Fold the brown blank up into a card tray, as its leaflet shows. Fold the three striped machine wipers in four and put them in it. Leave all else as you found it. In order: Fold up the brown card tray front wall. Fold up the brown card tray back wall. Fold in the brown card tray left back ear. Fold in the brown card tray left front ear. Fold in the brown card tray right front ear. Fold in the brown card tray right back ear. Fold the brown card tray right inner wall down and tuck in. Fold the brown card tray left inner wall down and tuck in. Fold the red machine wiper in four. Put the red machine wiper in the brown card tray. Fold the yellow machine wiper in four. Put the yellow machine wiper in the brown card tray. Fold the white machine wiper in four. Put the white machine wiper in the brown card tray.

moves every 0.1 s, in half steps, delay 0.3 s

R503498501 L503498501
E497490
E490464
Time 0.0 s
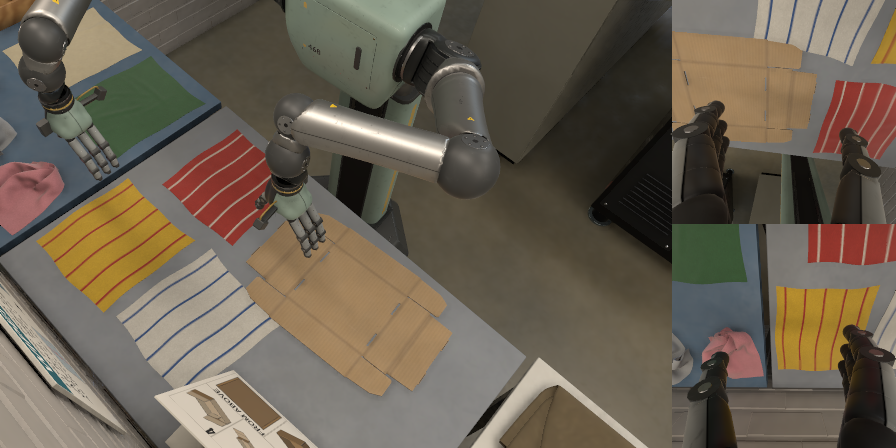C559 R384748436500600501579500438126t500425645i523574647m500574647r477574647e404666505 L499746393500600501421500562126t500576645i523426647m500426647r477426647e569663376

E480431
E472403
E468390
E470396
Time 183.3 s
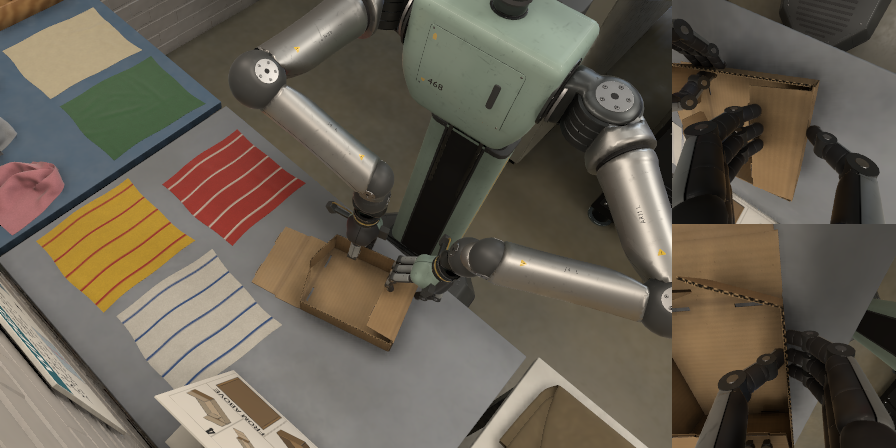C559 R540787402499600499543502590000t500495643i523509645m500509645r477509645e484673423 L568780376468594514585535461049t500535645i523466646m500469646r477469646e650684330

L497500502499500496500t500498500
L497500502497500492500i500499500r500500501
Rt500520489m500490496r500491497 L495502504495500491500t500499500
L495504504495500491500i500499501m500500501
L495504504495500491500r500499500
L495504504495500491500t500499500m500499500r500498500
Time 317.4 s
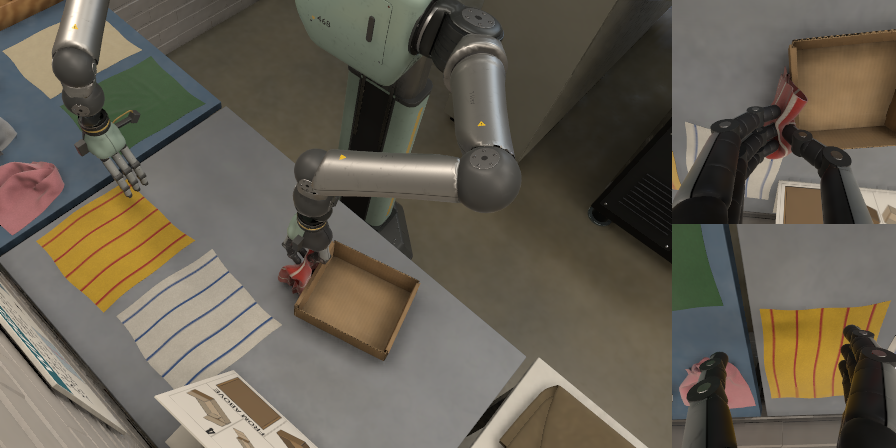C559 R396768439500600500576500435126t500424645i523574646m500574646r477574647e403668507 L512766387500600500581500442000t500507644i523487647m500489649r477488646e575661368

L532500485500488500500
L529502485500490500500
L524504486500492500500
L522506485
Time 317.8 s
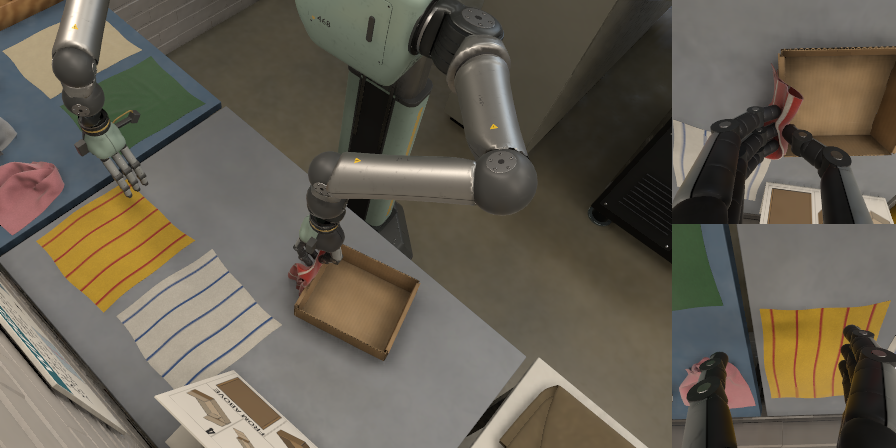C559 R396768439500600500576500435126t500424645i523574646m500574646r477574647e403668507 L518766385500600500585500448000t500507644i523487647m500489649r477488646e582662368

L520508487500496500500
L519508488
L519508488500498500500
L517508489500496500500
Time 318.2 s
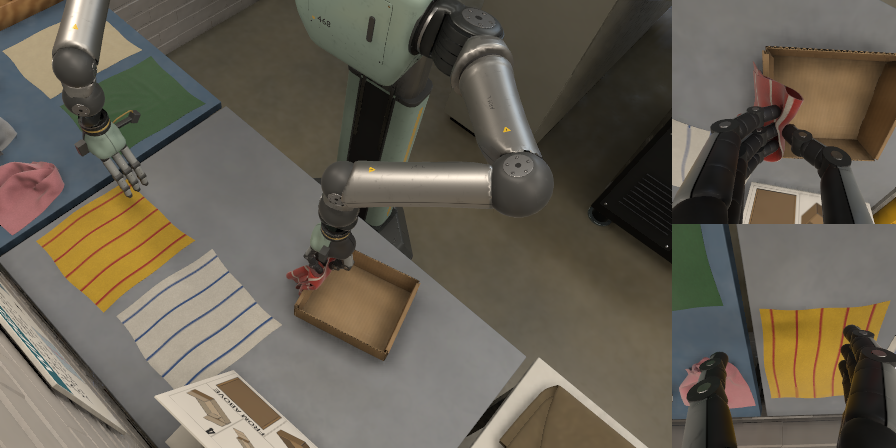C559 R396768439500600500576500435126t500424645i523574646m500574646r477574647e403668507 L523767382500600500588500453000t500507644i523487647m500489649r477488646e588663368

hold
L506502501
hold
hold
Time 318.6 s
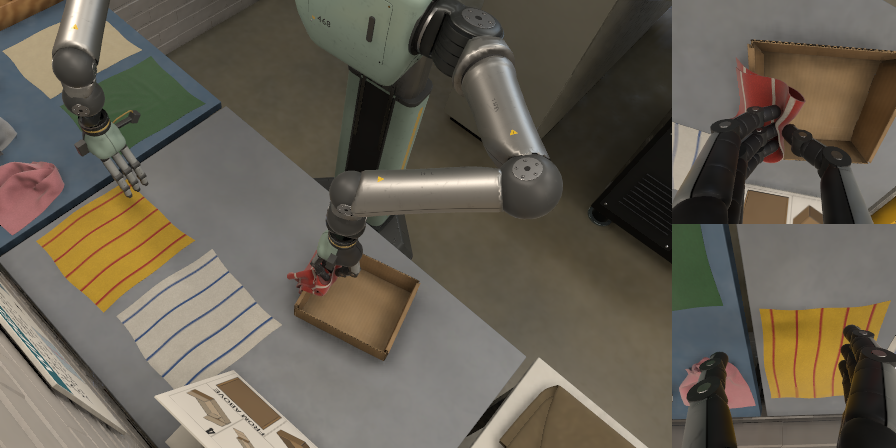C559 R396768439500600500576500435126t500424645i523574646m500574646r477574647e403668507 L527769379500600500589500455000t500507644i523487647m500489649r477488646e592664369

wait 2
L500498503
hold
L500498503
hold
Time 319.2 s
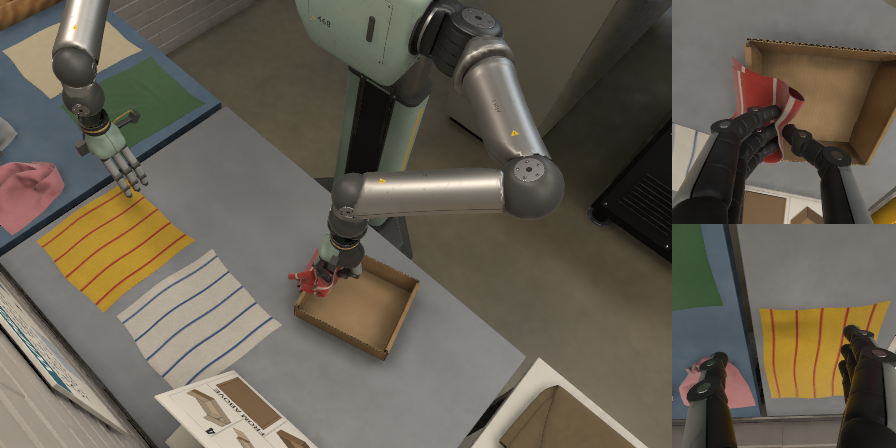C559 R396768439500600500576500435126t500424645i523574646m500574646r477574647e403668507 L527769379500600500590500456000t500507644i523487647m500489649r477488646e593665369

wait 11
L503500500
L504502499
L508506497
L509508498
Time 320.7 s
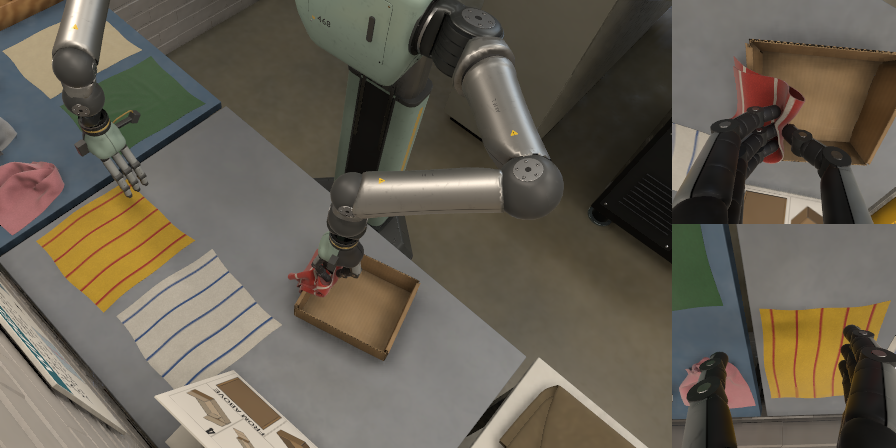C559 R396768439500600500576500435126t500424645i523574646m500574646r477574647e403668507 L527769379500600500590500456000t500507644i523487647m500489649r477488646e592664369

L509508498
L509506498
L508506497e500500500
L508506497e497496500
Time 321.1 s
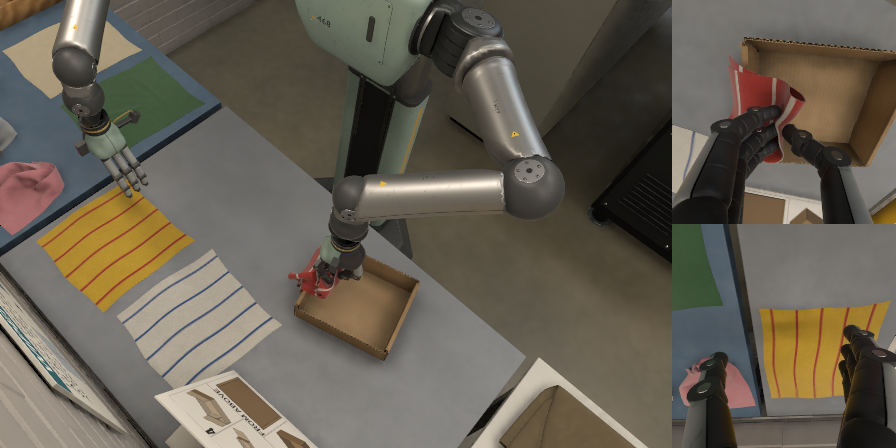C559 R396768439500600500576500435126t500424645i523574646m500574646r477574647e403668507 L528771378500600500590500456000t500507644i523487647m500489649r477488646e593665369

L506506498e497500500
L507508499
L507508499
L507508499
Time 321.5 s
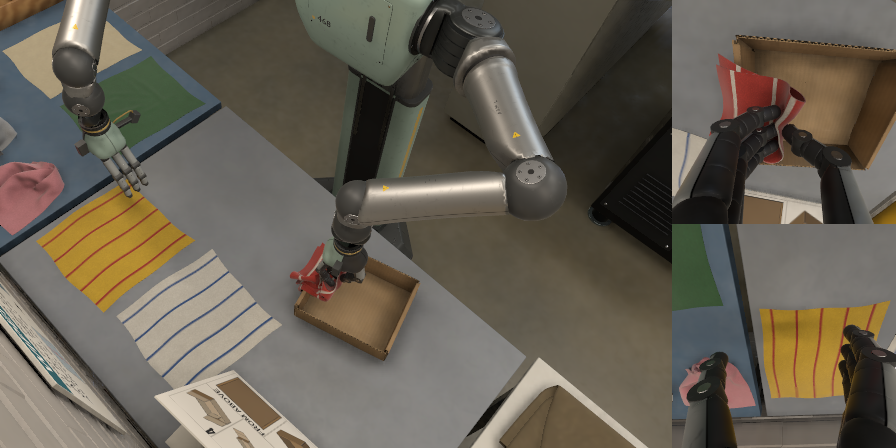C559 R396767439500600500576500435126t500424645i523574646m500574646r477574647e403668507 L530772378500600500590500456000t500507644i523487647m500489649r477488646e594665369

L507508499
L507508499
L507508499
L507510499
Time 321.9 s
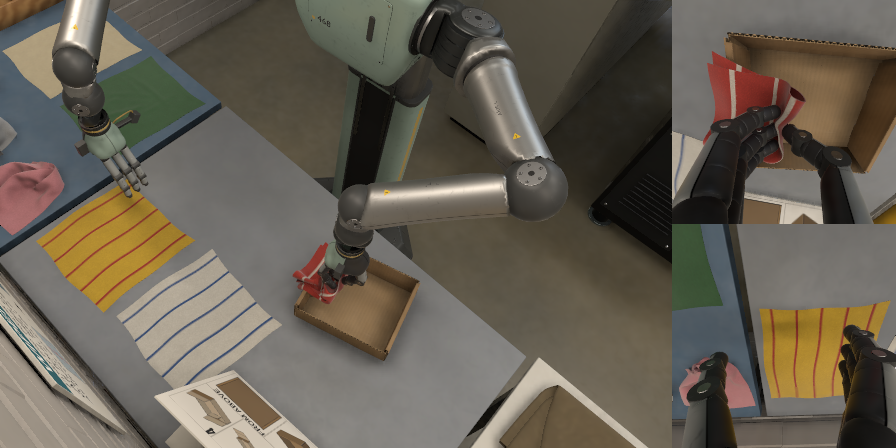C559 R396768439500600500576500435126t500424645i523574646m500574646r477574647e403668507 L531774377500600500590500456000t500507644i523487647m500489649r477488646e595666369

L504510499
L504510499
L504510499
L503510500
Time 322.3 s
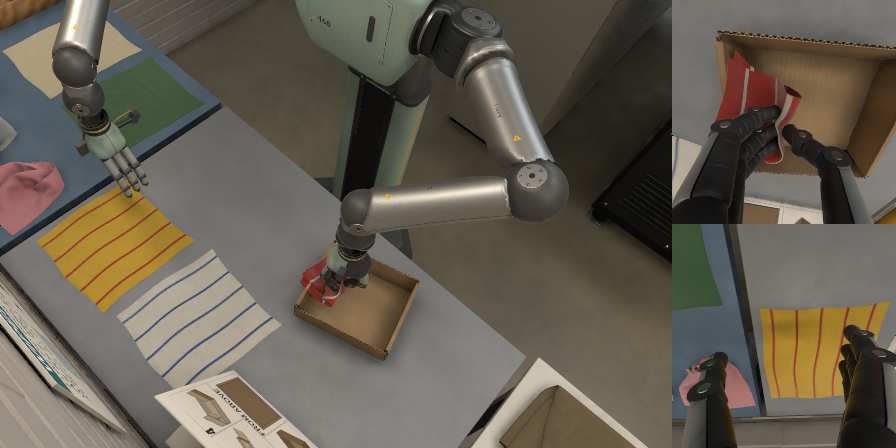C559 R396768439500600500576500435126t500424645i523574646m500574646r477574647e403668507 L532777377500600500590500456000t500507644i523487647m500489649r477488646e596668369

L503508500
L504508502
L506510501
L504510499
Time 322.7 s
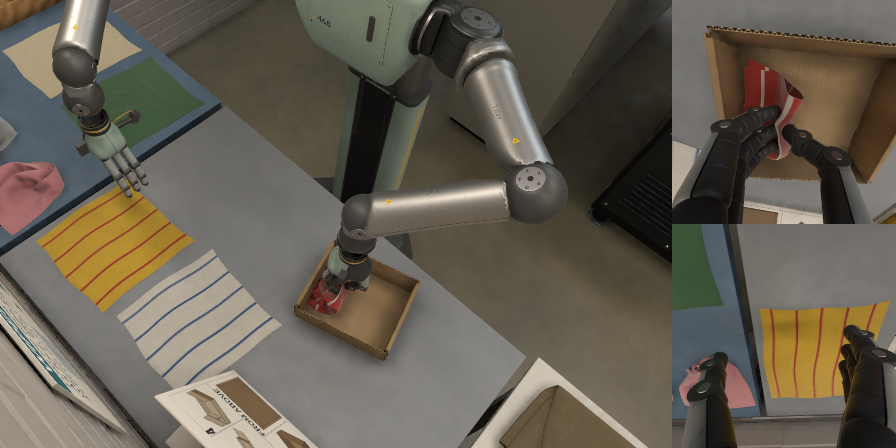C559 R396768439500600500576500435126t500424645i523574646m500574646r477574647e403668507 L533779376500600500590500456000t500507644i523487647m500489649r477488646e596669369

L503508500
L503510500
L503510500
L503510500
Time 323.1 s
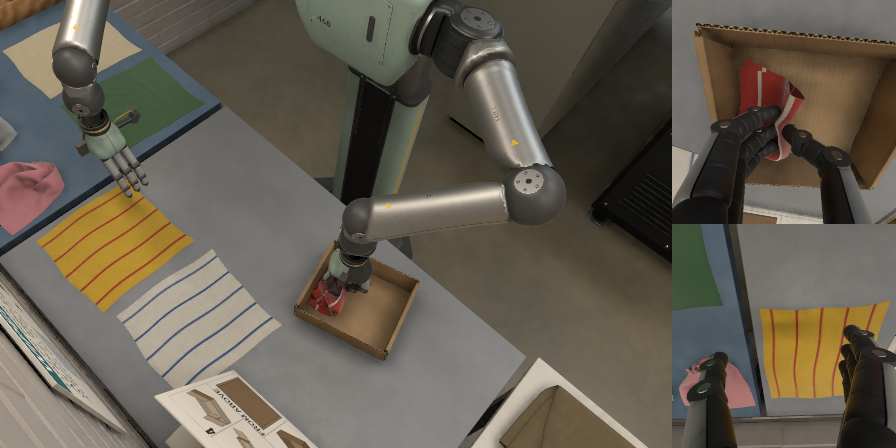C559 R396768439500600500576500435126t500424645i523574646m500574646r477574647e403668507 L533782376500600500590500456000t500507644i523487647m500489649r477488646e596670369

L504508499
L506508501
L506508501
L507508499
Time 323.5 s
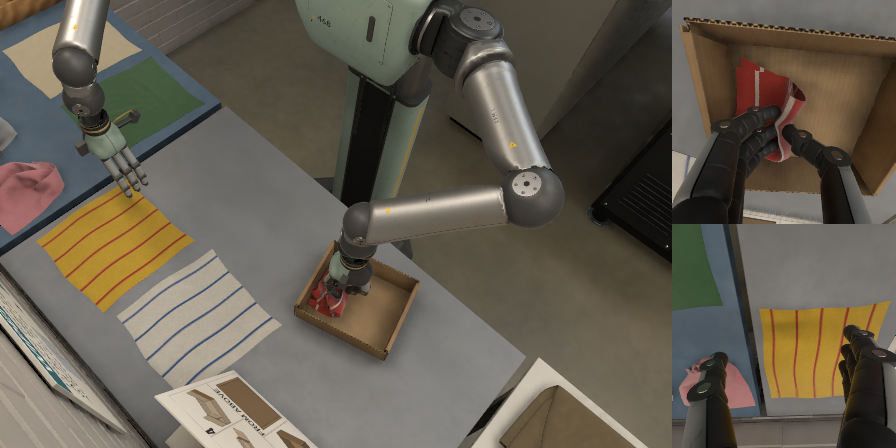C559 R396768439500600500576500435126t500424645i523574646m500574646r477574647e403668507 L534784375500600500590500456000t500507644i523487647m500489649r477488646e596671369

L506508498
L506508498
L506508498
L509508498
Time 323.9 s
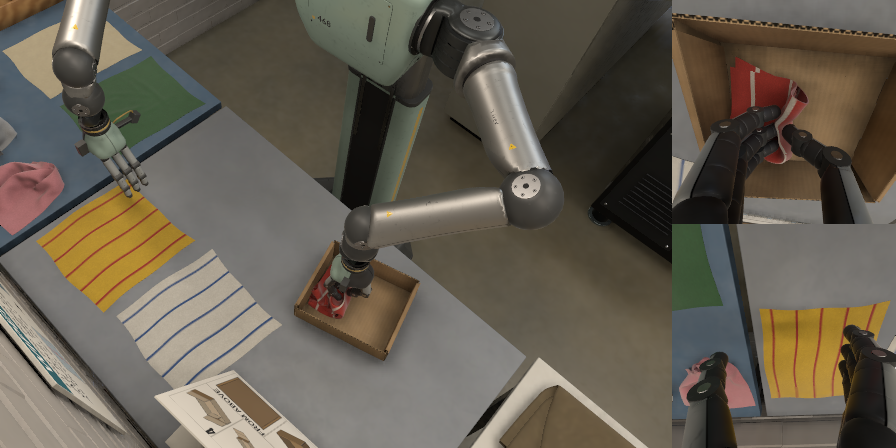C559 R396768439500600500576500435126t500424645i523574646m500574646r477574647e403668507 L535786375500600500590500456000t500507644i523487647m500489649r477488646e596673369

L509508498
L509506498
L510504497
L510504497e510514503
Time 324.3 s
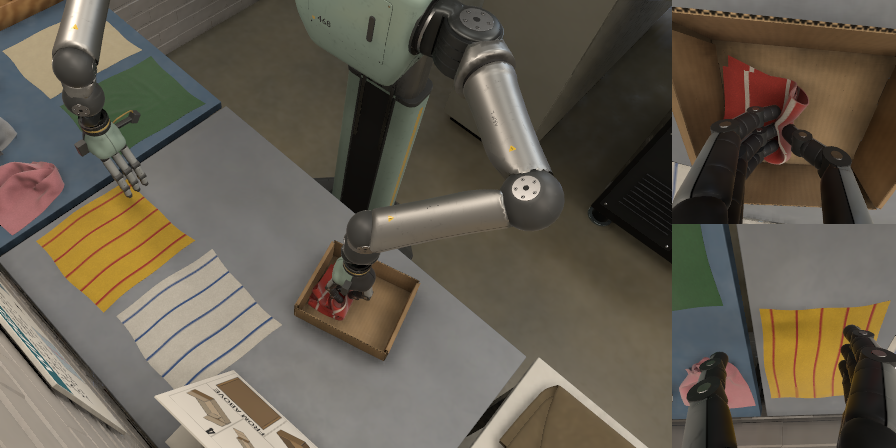C559 R396768439500600500576500435126t500424645i523574646m500574646r477574647e403668507 L536788374500600500590500456000t500507644i523487647m500489649r477488646e597674369

L509506498e507516502
L509506498e504512502
L510502497e504506502
L512502496e504504502
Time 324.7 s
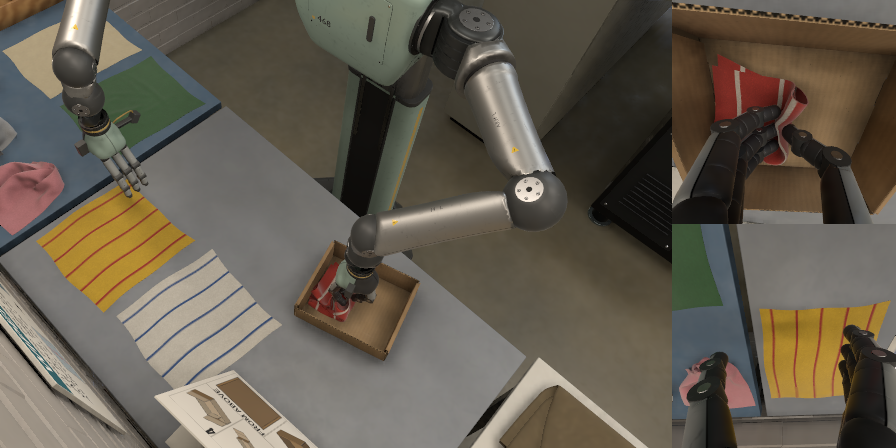C559 R396768439500600500576500435126t500424645i523574646m500574646r477574647e403668507 L538790373500600500590500456000t500507644i523487647m500489649r477488646e599675369

L512502496e506498501
L510502497e506500501
L510500497
L512500496
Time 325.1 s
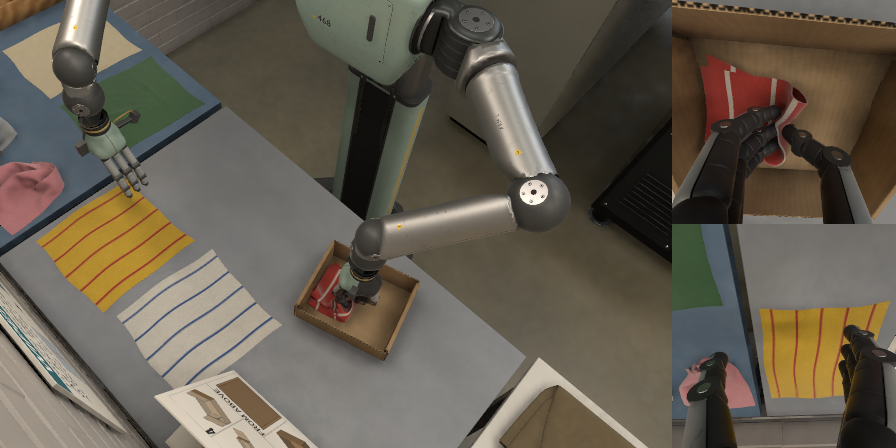C559 R396768439500600500576500435126t500424645i523574646m500574646r477574647e403667507 L540791372500600500590500456000t500507644i523487647m500489649r477488646e601677370

L512500496
L513502497
L512502499
L510500497
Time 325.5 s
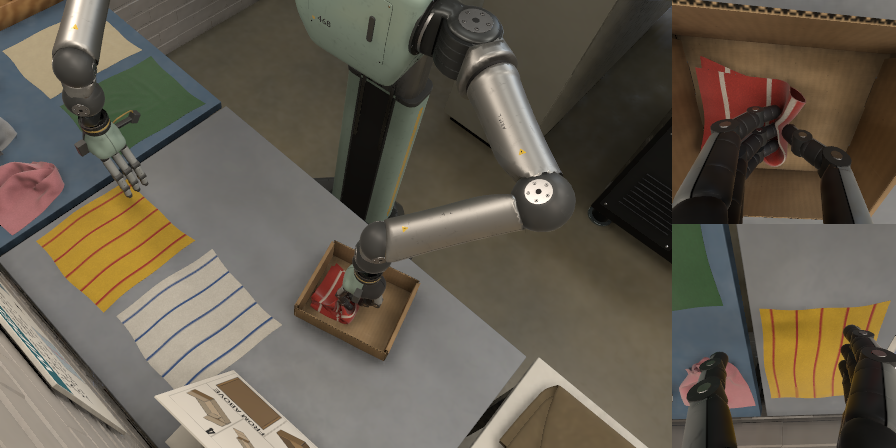C559 R396768439500600500576500435126t500424645i523574646m500574646r477574647e403668507 L542791371500600500590500456000t500507644i523487647m500489649r477487646e603676370

L512500496
L512500496
L512500496
L512500496
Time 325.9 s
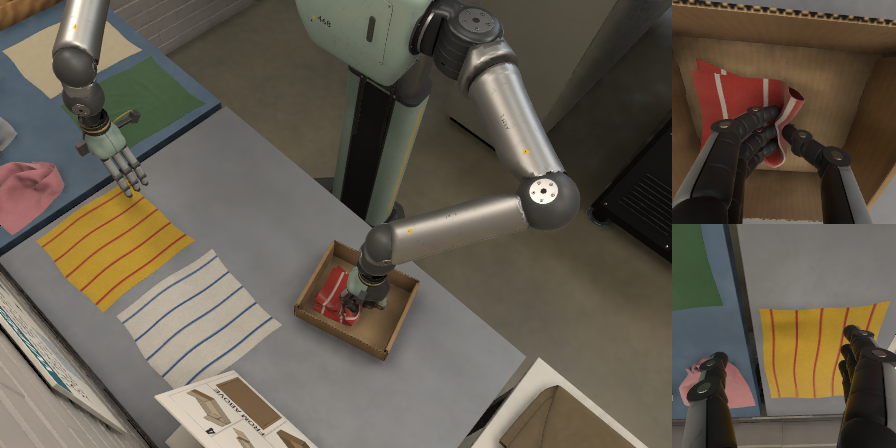C559 R396768439500600500576500435126t500424645i523574646m500574646r477574647e403668507 L544791370500600500590500456000t500507644i523487647m500489649r477487646e605677371

L509500498
hold
hold
Lt500497498i500503500m500508496r500503500
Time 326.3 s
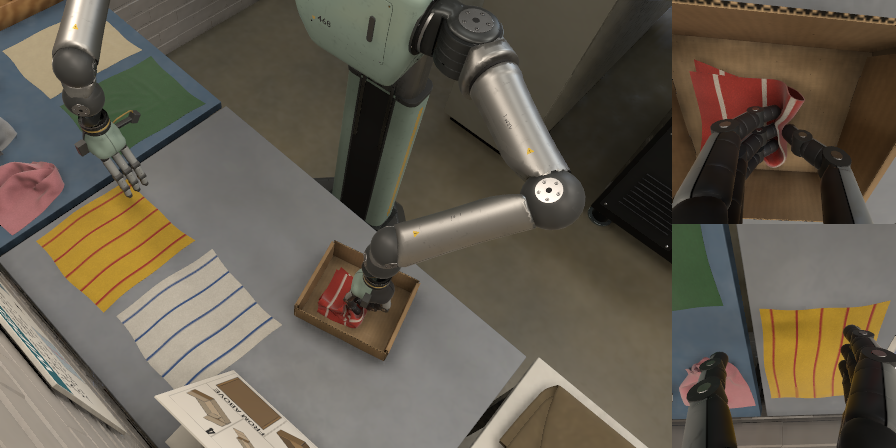C559 R396768439500600500576500435126t500424645i523574646m500574646r477574647e403668507 L546792369500600500590500456000t500507644i523487647m500489649r477488646e607677372

Lt500510501i500500499m500497497r500499500
Lt500515502i500496500m500493497r500495501
Lt500517502m500492497r500493500
Lt500509501m500494500r500493500
Lt500502500i500498500m500498501
Lt500498500
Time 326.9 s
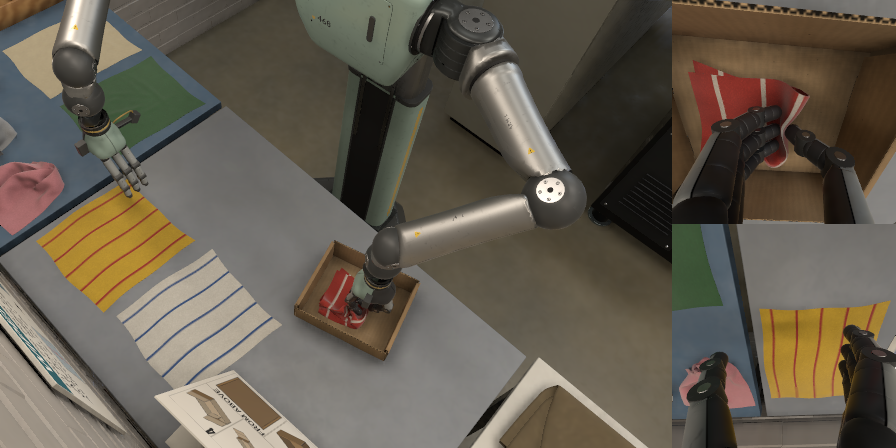C559 R396768439500600500576500435126t500424645i523574646m500574646r477574647e403668507 L547792369500600500590500456007t500513644i523487646m500488646r477487647e608677372

hold
L501498502500502500500m500501500
hold
Lr500500501
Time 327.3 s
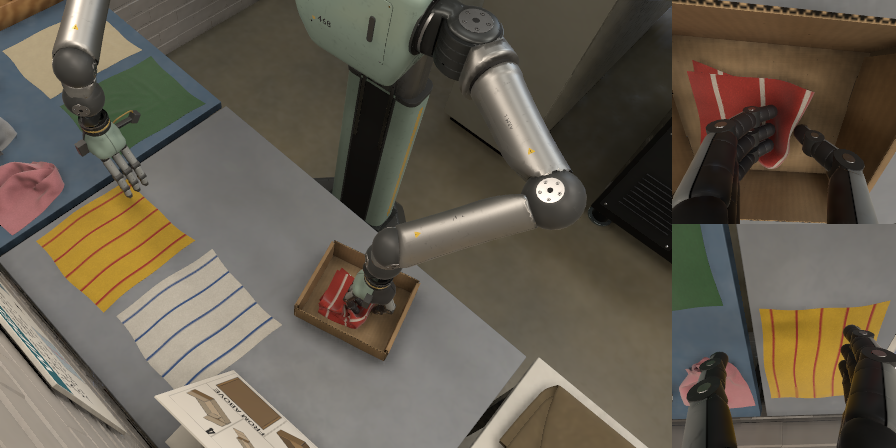C559 R396768439500600500576500435126t500424645i523574646m500574646r477574647e403668507 L547792369500600500590500456021t500520645i523483647m500482646r477481646e608677372

Lr500501500
hold
Lr500502500
L506496498496500495500
L513494494492498486500
L519490492490498480500
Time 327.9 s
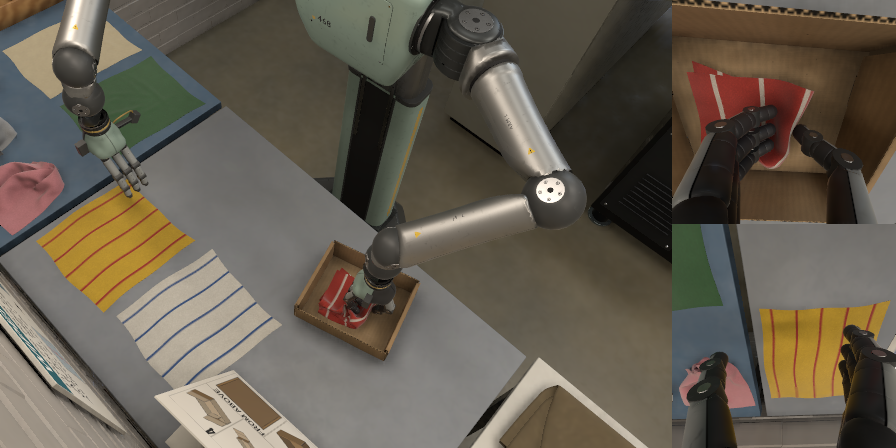C559 R396768439500600500576500435126t500424645i523574646m500574646r477574647e403668507 L547792369500600500589500455019t500519645i523483647m500483646r477482647e608677372

L524486491490500480500
L521482491491500482500
L515476496493500485500
L509470498495500491500
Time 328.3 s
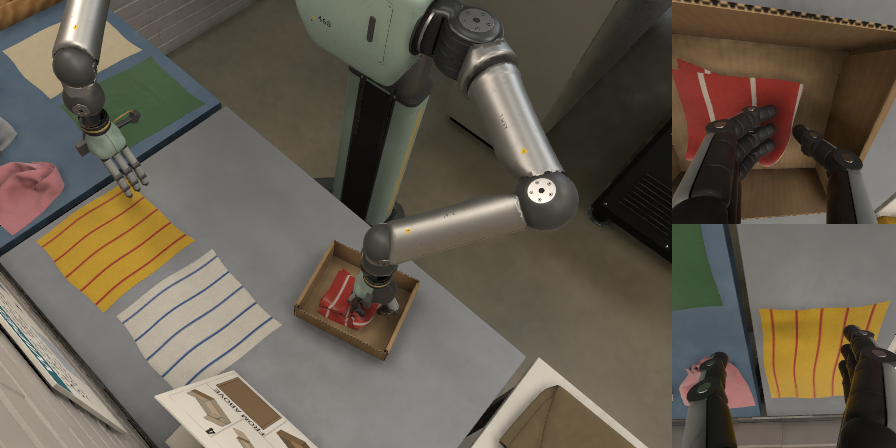C559 R396768439500600500576500435126t500424645i523574646m500574646r477574647e403668507 L550790367510599495589489456019t500519645i523483647m500483646r477483647e604676371

Re502502493 L503464500e496478498
L501460502
L502458503501500502500
L502460503502500503500
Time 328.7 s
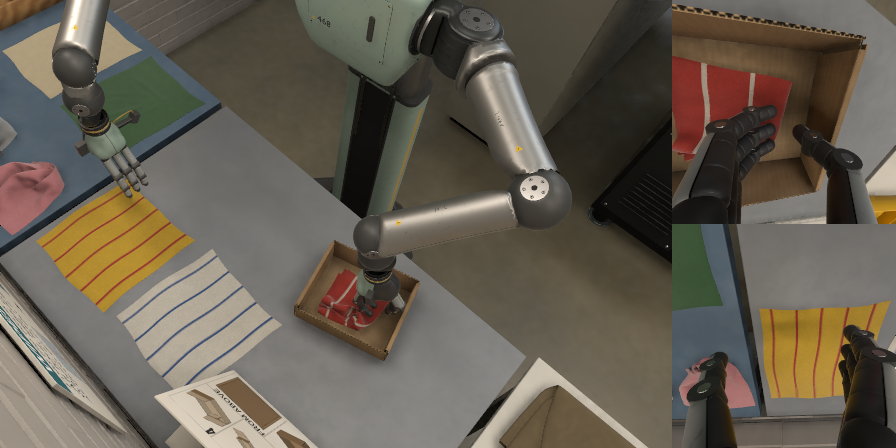C559 R396768439500600500576500435126t500424645i523574646m500574646r477574647e403668507 L553785366519598490588479457019t500519645i523483647m500483646r477483647e600674370

L497460502503500508500
L494462505503500508500
L492464506503500508500
L489466509503500508500
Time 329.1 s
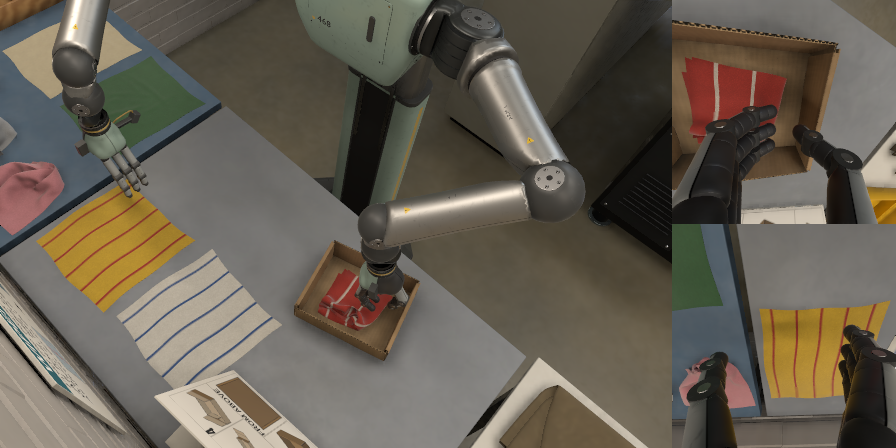C559 R396768439500600500576500435126t500424645i523574646m500574646r477574647e403668507 L553776366517598491588481456019t500519645i523483647m500483646r477483647e603669370

L487466510505500506500
L485468510505500506500
L485470510503500508500
L486474511502500506500
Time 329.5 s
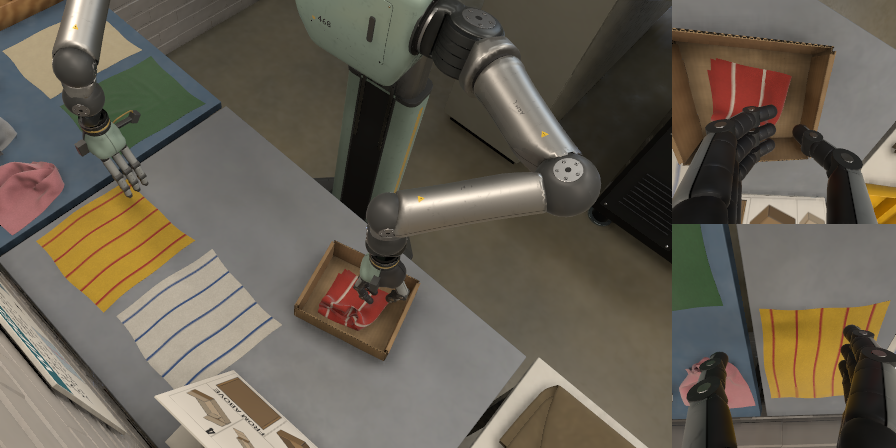C559 R396768439500600500576500435126t500424645i523574646m500574646r477574647e403668507 L551769367511599494589488456019t500519645i523483647m500483646r477483647e609667372

L487476510504500505500
L489482506502500503500
hold
hold
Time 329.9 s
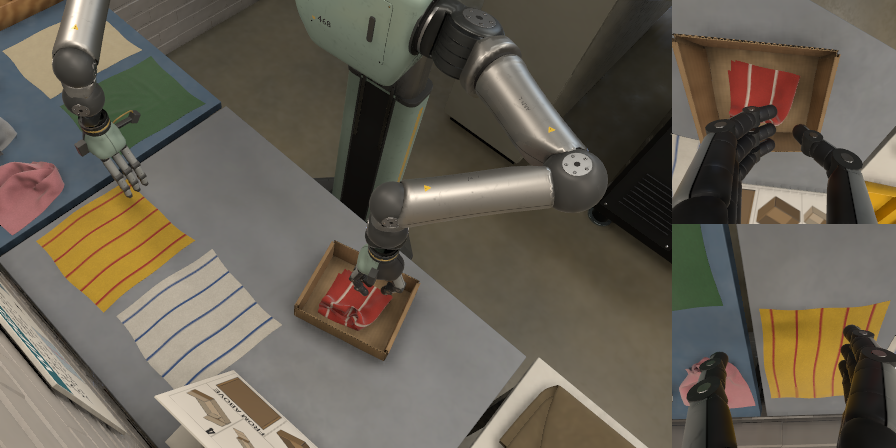C559 R396768439500600500576500435126t500424645i523574646m500574646r477574647e403668507 L547763369506600496589493455019t500519645i523483647m500483646r477483647e611665373

hold
R506500498 L492498509501508502500t500502500i500498500m500498500r500498500e485492497
R509504493 L481496515501518502500t500505500i500494500m500495500r500494500
R510506490 L476496519501522502500t500508500i500491500m500491500r500491500
R510508490 L475496520501524502500t500509500i500491500m500491500r500491500
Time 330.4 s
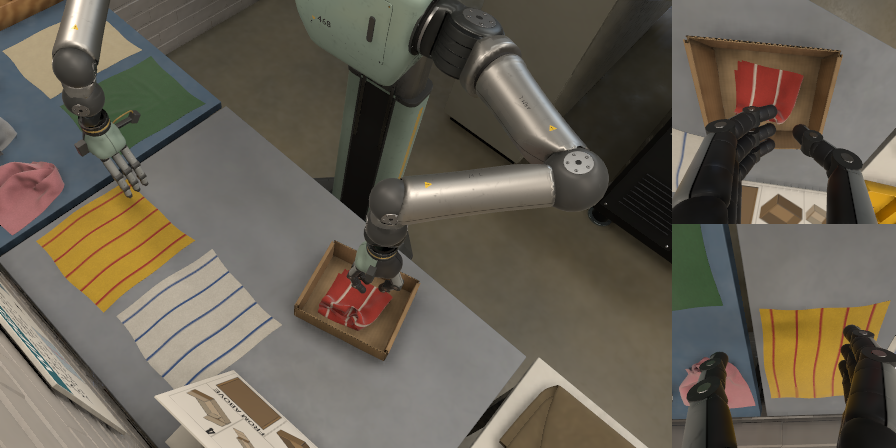C559 R396768439500600500576500435126t500424645i523574646m500574646r477574647e403668507 L546762369505600497589494455019t500519645i523483647m500483646r477483647e611664373

R511508491 L475496520501526502500
R511508491 L472496522501528502500i500496500
R513508490 L470496524501528502500
R513510490 L470498524501530502500m500499500
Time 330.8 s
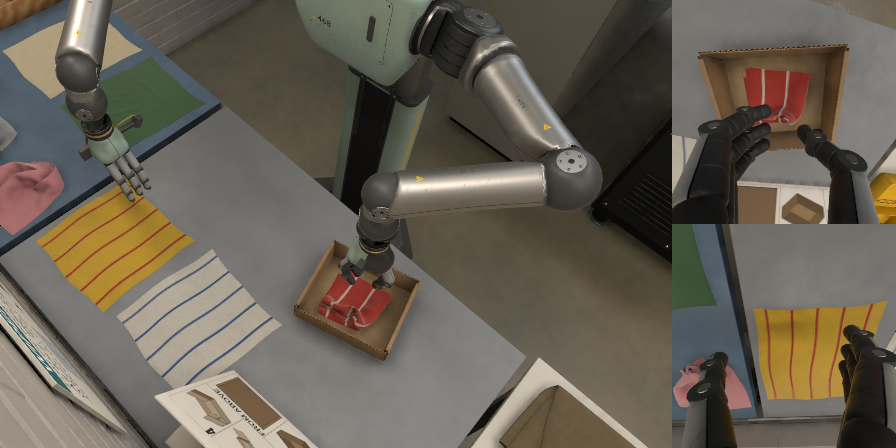C559 R397769437500600500576500435126t500424645i523574646m500574646r477574647e404668504 L541761373504600498582496442032t500525645i523476647m500476646r477476647e607663372

R511512489 L466498524501532502500
R511512489 L464496526501532502500
R513512490 L466496524501532502500
R511512491 L465498527501532502500e453490496
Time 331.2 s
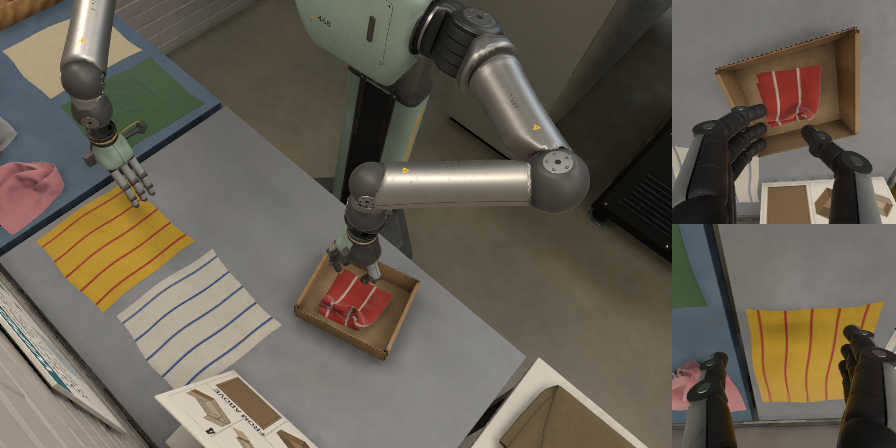C559 R400771434500600500576500435126t500424645i523574646m500574646r477574647e404670502 L535761377502600498567497426039t500529645i523472647m500472647r477472647e601662370

R510512490 L464498528501532502500
R510512490 L463498527501534502500
R511514491 L463498527501534502500
R511516491 L463498527501534502500
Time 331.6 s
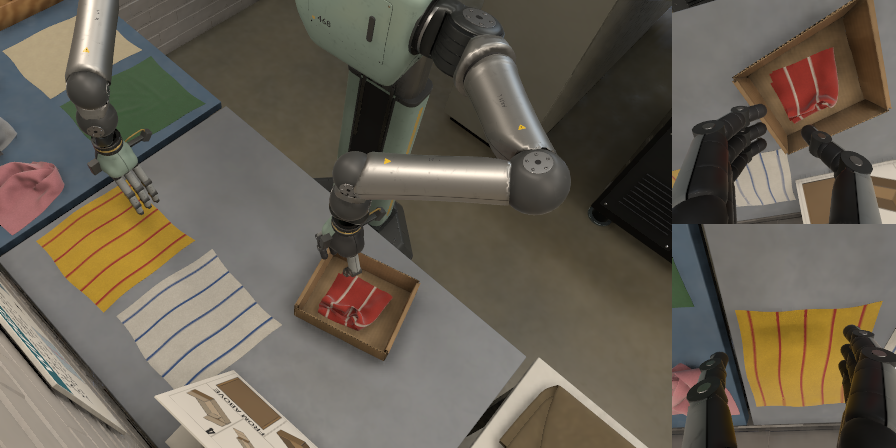C559 R402774431500600500576500435126t500424645i523574646m500574646r477574647e405672499 L527761382501600499547498412040t500529645i523472647m500472647r477472647e592661369

R511516491 L461500528501534502500
R508514491 L460500529500536500500
R507514492 L461502528500534500500
R508516494 L461504531500534500500
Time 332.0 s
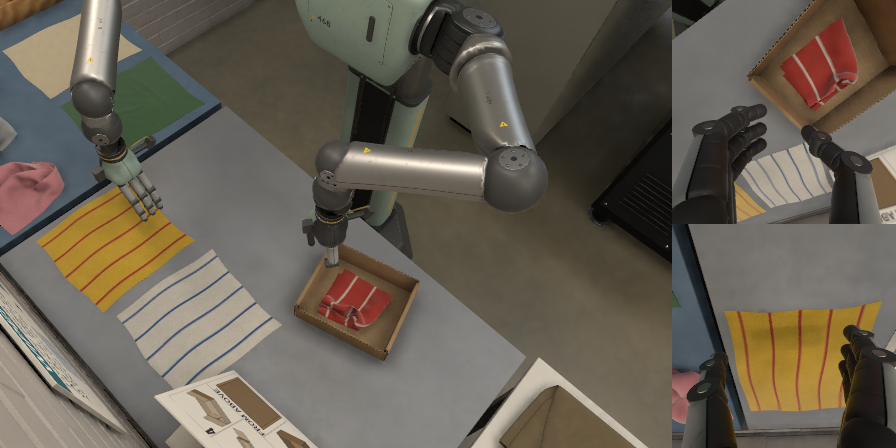C559 R404778429500600500576500435126t500424645i523574646m500574646r477574647e406674496 L518760388500600499523500403040t500529645i523472647m500472647r477472647e583660368

R508516494 L462504530500534500500e447496507
R508514494 L461506528500534500500e448494508
R506516495 L463506527500532500500
R506516495 L464508528500532500500
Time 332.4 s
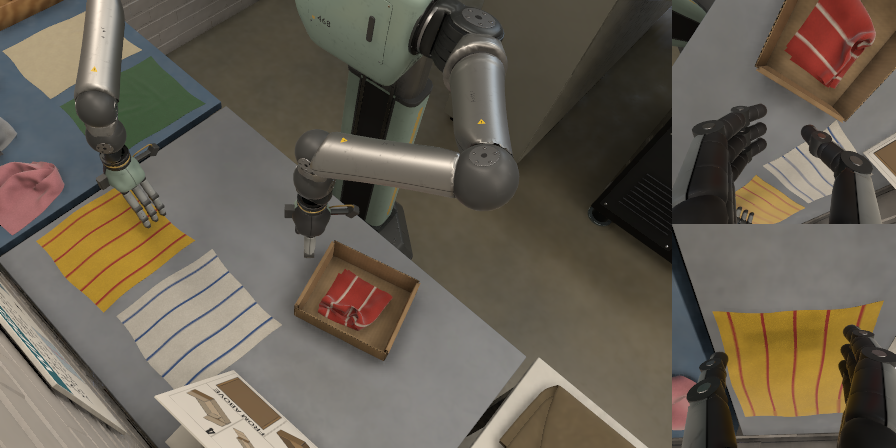C559 R405781427500600500576500435126t500424645i523574646m500574646r477574647e408676493 L511761393500600500501500400040t500529645i523472647m500472647r477472647e572660369

R506516495 L464508526500532500500
R508516497 L464510526500530500500
R505516496 L466510524498528501500
R505516496 L469510525498528501500
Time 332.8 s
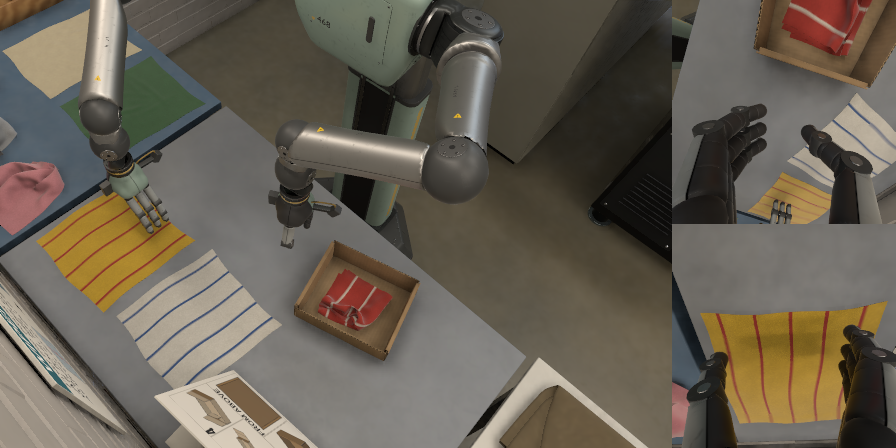C559 R406785425500600500576500435126t500424645i523574646m500574646r477574647e409679491 L501763400500600500473500404040t500529645i523472647m500472647r477472647e561659371

R506514498 L470510524500526500500
R503512498 L472508522501524502500
R503512498 L473508521501524502500
R504512499 L478508517500520500500
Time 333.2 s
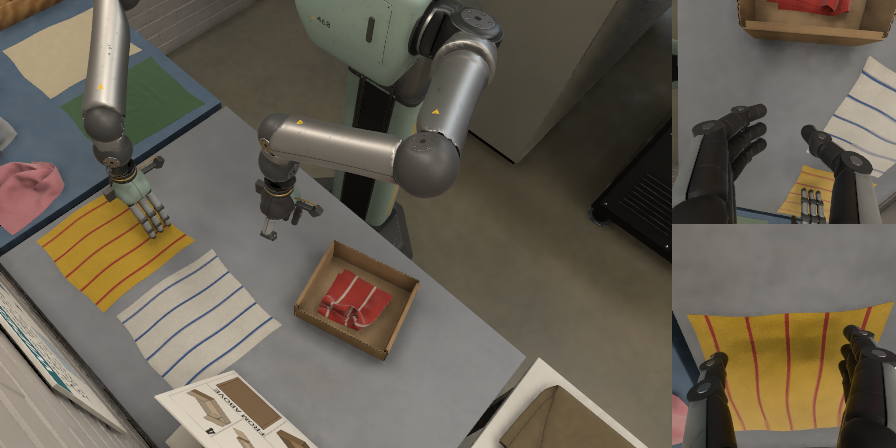C559 R407789424500600500576500435126t500424645i523574646m500574646r477574647e410681489 L493765405500600499452499412040t500529645i523472647m500472647r477472647e551660373

Re506502488 L487504510500512500500
L497500505
hold
hold
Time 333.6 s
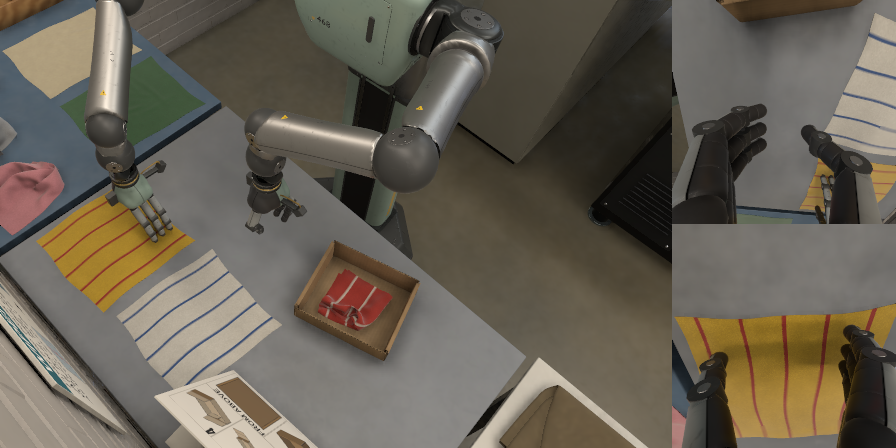C559 R408792424500600500576500435126t500424645i523574646m500574646r477574647e411683488 L487768409500600500438500422040t500529645i523472647m500472647r477472647e544662376

hold
hold
R501498502
hold
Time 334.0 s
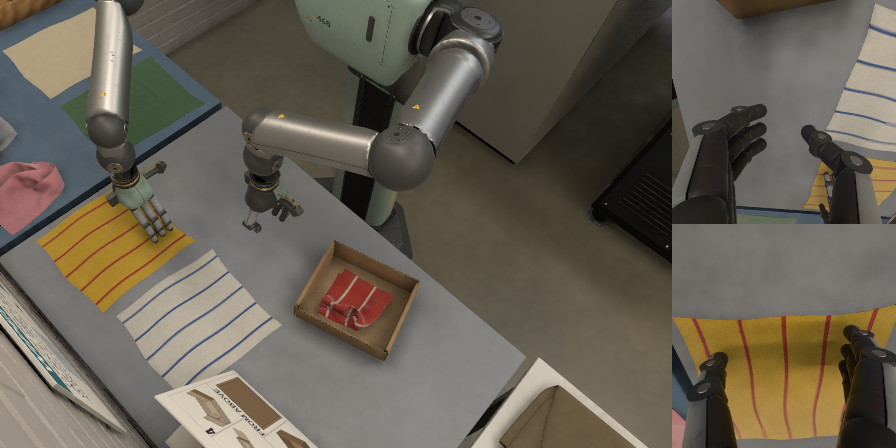C559 R408793424500600500576500435126t500424645i523574646m500574646r477574647e411683488 L486768410500600500436500423040t500529645i523472647m500472647r477472647e543662377

R501498502
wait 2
R501500502
hold
R503502500
R503502500
R501502502
R501502502
